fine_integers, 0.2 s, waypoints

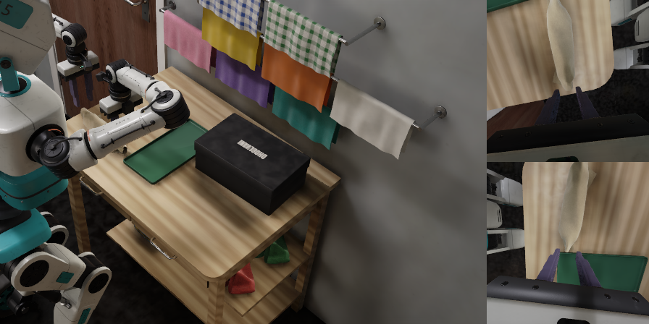R 362 -85 87, 0 1 -100, 100 -6 0, 41. L 375 152 87, 0 0 -100, -100 6 0, 41. Base. Camera -542 -1353 1480, 55 46 -70, 69 -72 7
36208,-8463,8727,-22856,-21512,-101,4055,37541,15190,8696,21545,-22864,37,4083,0,0,0

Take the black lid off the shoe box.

36278,-8486,8666,-22845,-21511,-17,4055,37628,15208,8615,21535,-22839,-29,4083,-17,-5,0
